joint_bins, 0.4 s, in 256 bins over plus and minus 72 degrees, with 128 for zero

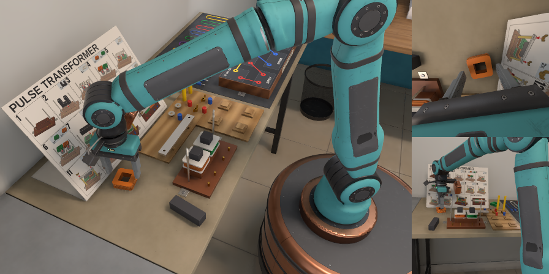R joints -5 12 101 0 66 111, 753 56 37, 0 0 -100, 96 -27 0, 69. Camera 575 638 726, -5 -71 -70, -100 8 0

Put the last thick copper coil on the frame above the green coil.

128 129 130 128 125 128 159
